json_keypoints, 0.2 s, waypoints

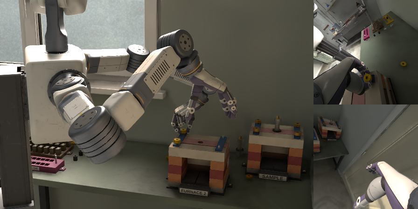R 421 -380 491, 0 0 -100, 100 0 0, 96, tips 15 -12 123, 21 106 124, 4 106 125, -13 107 122, -28 104 102. L 567 249 206, -1 -1 -100, 98 -21 0, 20, tips 16 -29 124, 24 -64 125, 6 -63 125, -10 -43 56, -22 -42 51. Base. Camera -41 -1502 896, 26 92 -30, 96 -27 0
{"right": {"points": [420.9, -380.0, 611.2, 362.6, -379.9, 491.3, 478.6, -380.1, 491.1], "thumb": [15.0, -12.0, 123.1], "index": [21.1, 105.7, 124.2], "middle": [4.0, 106.3, 125.3], "ring": [-12.5, 106.7, 121.6], "little": [-28.1, 104.4, 102.2]}, "left": {"points": [567.4, 249.9, 326.1, 586.1, 244.7, 206.0, 547.3, 253.0, 206.2], "thumb": [16.2, -28.7, 124.2], "index": [23.7, -63.6, 125.4], "middle": [6.0, -63.0, 124.8], "ring": [-9.9, -42.8, 55.7], "little": [-21.9, -41.9, 50.9]}, "base": [0.0, 0.0, 0.000]}

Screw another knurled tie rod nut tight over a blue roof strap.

{"right": {"points": [420.2, -381.0, 611.0, 362.0, -380.9, 491.1, 478.0, -381.0, 490.9], "thumb": [14.9, -12.0, 123.1]}, "left": {"points": [566.2, 249.1, 326.3, 579.4, 247.2, 206.3, 552.9, 250.9, 206.3], "thumb": [16.2, -28.1, 124.3], "index": [23.7, -64.3, 125.4], "middle": [6.0, -63.6, 124.8], "ring": [-10.0, -43.0, 55.5], "little": [-21.6, -41.9, 51.1]}}
